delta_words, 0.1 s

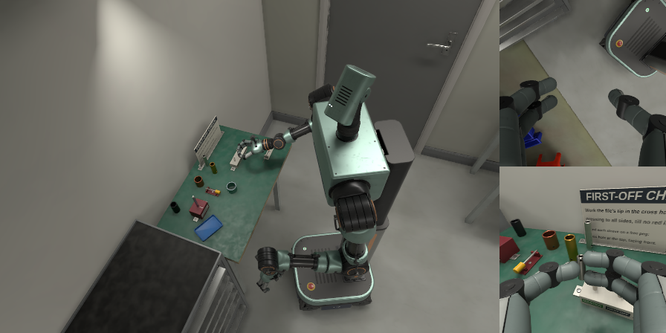R -230 1400 1092, -96 28 2, 4 6 100, 3, tips 0 -11 130, 12 9 130, -12 8 131. L -69 1404 410, 2 100 -3, 80 0 61, 59, tips 0 39 146, 12 -37 146, -12 -38 147. Base. Camera 1533, -10 81 57, 99 12 0

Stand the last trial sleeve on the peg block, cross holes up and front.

R right 8 up 13 away 40 tipaway 2 cw 9 tipleft 5 close 2t500507496i500495497m500495497 L right 0 open 1t500500500i500500500m500500500 B500500500
